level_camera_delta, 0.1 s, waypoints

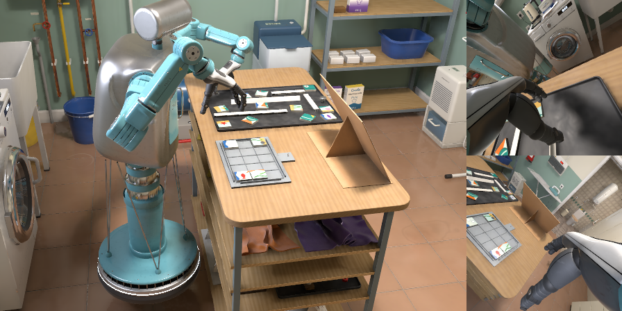R -20 688 1416, 0 100 0, 94 0 33, 96, tips 15 -12 123, 21 106 124, 4 106 125. L -20 983 2216, 2 100 1, 79 -2 61, 74, tips 15 -2 125, 24 -91 125, 7 -92 125. Base. Camera 1050, 1 52 86, 100 -2 0

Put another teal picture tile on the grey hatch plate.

R501500500 L527505520500512500499t500501500i500500500m500500500 B500499500
